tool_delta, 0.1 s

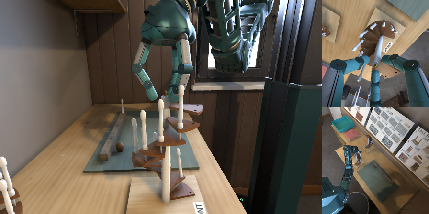R 9 75 344, -5 99 -16, 100 6 3, 31, tips 0 -23 153, 21 12 153, -20 12 153. Base. Camera 337, 0 28 96, 100 1 0

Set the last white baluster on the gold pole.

R499497483500500500498t500502500i499499500m502499500 B500500500
